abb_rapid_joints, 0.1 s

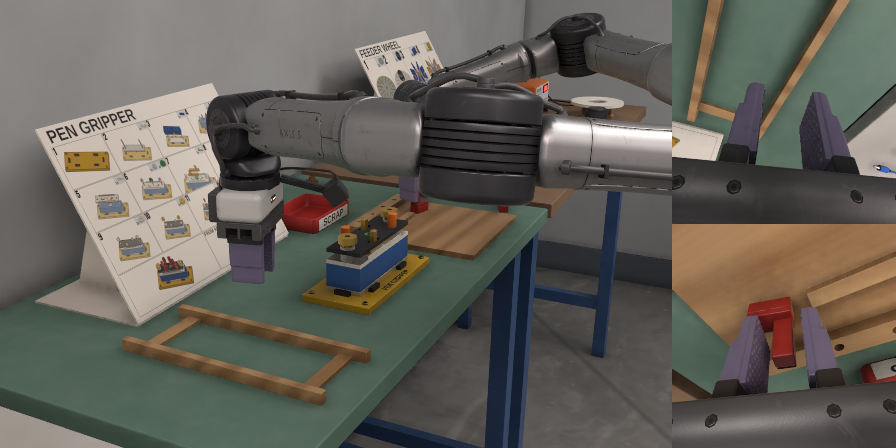R joints 102 67 -118 96 93 -73 61, 503 -451 49, 0 0 -100, 55 83 0, 28. L joints 99 28 -104 71 101 -84 39, 644 187 138, 0 0 -100, 5 100 0, 31. Torso joints 286. Base. Camera 379 1118 518, 16 -93 -32, -99 -17 0
T_ROB_R: MoveAbsJ [102.0,66.9,-117.5,96.1,93.0,-73.2,61.3], vmax, fine, tool0;
T_ROB_R: g_MoveTo 27.8;
T_ROB_L: MoveAbsJ [99.3,27.6,-104.1,71.1,100.9,-83.7,39.1], vmax, fine, tool0;
T_ROB_L: g_MoveTo 30.7;
Set_torso [285.5];
Set_base [0.0,0.0,0.0];

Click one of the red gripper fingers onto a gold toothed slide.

T_ROB_R: MoveAbsJ [102.0,66.8,-117.5,96.0,93.0,-73.2,61.0], vmax, fine, tool0;
T_ROB_R: g_MoveTo 7.4;
Set_base [0.0,0.1,0.0];
